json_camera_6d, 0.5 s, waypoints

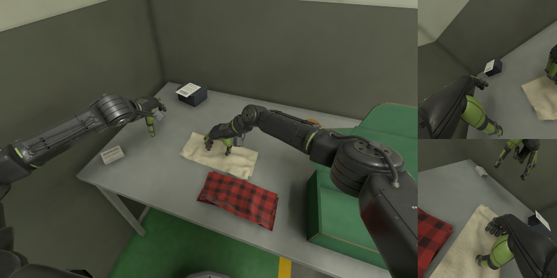R 37 43 725, -1 69 73, -92 -29 26, 60, tips 15 10 125, 21 84 125, 4 84 125, -13 85 122, -28 87 110. L -186 -67 669, 5 47 88, -19 87 -45, 95, tips 15 8 124, 24 -102 125, 6 -102 125, -10 -40 66, -21 -39 60. Base. Head 12 47. Camera 598, 0 -68 -73
{"right": {"position": [0.037, 0.043, 0.725], "rotation": [-0.392, 0.665, -0.636, -0.920, -0.292, 0.262], "gripper": 0.060, "thumb": [0.015, 0.010, 0.125], "index": [0.021, 0.084, 0.125], "middle": [0.004, 0.084, 0.125], "ring": [-0.013, 0.085, 0.122], "little": [-0.028, 0.087, 0.110]}, "left": {"position": [-0.186, -0.067, 0.669], "rotation": [0.980, 0.145, -0.133, -0.190, 0.870, -0.454], "gripper": 0.095, "thumb": [0.015, 0.008, 0.124], "index": [0.024, -0.102, 0.125], "middle": [0.006, -0.102, 0.125], "ring": [-0.010, -0.040, 0.066], "little": [-0.021, -0.039, 0.060]}, "base": [0.000, 0.000, 0.000], "head": [0.209, 0.816]}

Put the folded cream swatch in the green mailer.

{"right": {"position": [0.038, 0.060, 0.745], "rotation": [-0.393, 0.666, -0.634, -0.920, -0.293, 0.262], "gripper": 0.060, "thumb": [0.015, 0.010, 0.125], "index": [0.021, 0.084, 0.125], "middle": [0.004, 0.084, 0.125], "ring": [-0.013, 0.084, 0.122], "little": [-0.027, 0.086, 0.110]}, "left": {"position": [-0.186, -0.067, 0.669], "rotation": [0.980, 0.145, -0.133, -0.191, 0.870, -0.454], "gripper": 0.095, "thumb": [0.015, 0.009, 0.125], "index": [0.024, -0.102, 0.125], "middle": [0.006, -0.102, 0.126], "ring": [-0.010, -0.040, 0.066], "little": [-0.021, -0.039, 0.060]}, "base": [0.000, 0.000, 0.000], "head": [0.208, 0.816]}
